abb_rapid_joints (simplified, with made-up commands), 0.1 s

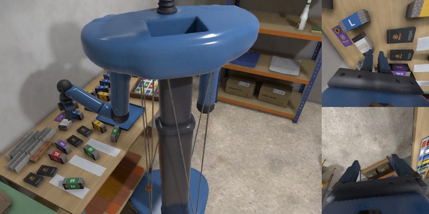R joints 20 -6 136 0 -111 34, 396 -331 142, 30 -11 -95, 78 60 18, 94. L joints 66 0 123 0 -113 52, 231 547 104, 8 16 -98, -88 -45 -15, 18. Torso joints 681. Base. Camera -924 184 1040, 76 -12 -63, -18 -98 -3
T_ROB_R: MoveAbsJ [20.2,-6.5,135.9,0.2,-110.7,33.5], v10, fine, tool0;
T_ROB_R: g_MoveTo 94.0;
T_ROB_L: MoveAbsJ [65.9,0.1,122.8,0.5,-112.5,52.1], v10, fine, tool0;
T_ROB_L: g_MoveTo 18.2;
Set_torso [680.7];
Set_base [0.0,0.0,0.0];

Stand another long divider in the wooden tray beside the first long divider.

T_ROB_R: MoveAbsJ [20.1,-6.5,136.0,0.1,-110.7,33.5], v10, fine, tool0;
T_ROB_L: MoveAbsJ [74.6,6.1,115.8,0.0,-112.4,57.2], v500, fine, tool0;
Set_base [0.0,0.2,0.0];
